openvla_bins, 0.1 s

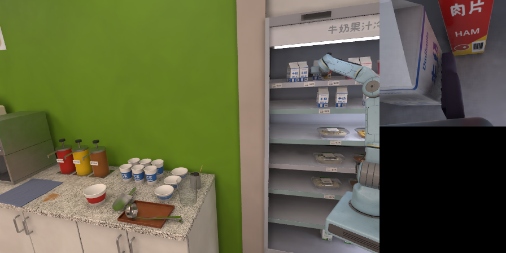R 881 -354 1528, 40 9 91, 91 4 -41, 68. Base. Camera 777, -8 -96 -25

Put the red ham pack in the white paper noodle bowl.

127 128 129 128 128 128 190 128 128 128
